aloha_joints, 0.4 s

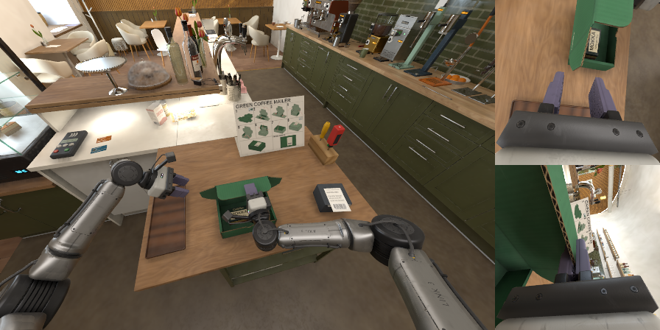R joints 63 29 -95 111 -30 -75 7, 569 -38 1115, 98 19 -1, 1 0 100, 2. L joints 50 41 -40 91 93 -77 -46, 582 197 1127, 11 -71 -70, -99 -16 0, 39. Torso joints 471. Base. Head -4 49. Camera 238 -6 1618, 66 -5 -75, -7 -100 0
[0.873, 0.710, -0.703, 1.593, 1.624, -1.349, -0.811, 0.42, 1.102, 0.506, -1.650, 1.945, -0.525, -1.301, 0.128, 0.02, 0.471, 0.000, 0.000, 0.000, -0.074, 0.848]

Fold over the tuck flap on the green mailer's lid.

[0.873, 0.710, -0.703, 1.593, 1.624, -1.348, -0.811, 0.42, 1.198, 0.509, -1.571, 1.988, -0.049, -1.298, -0.041, 0.00, 0.471, 0.000, 0.000, 0.000, -0.073, 0.848]
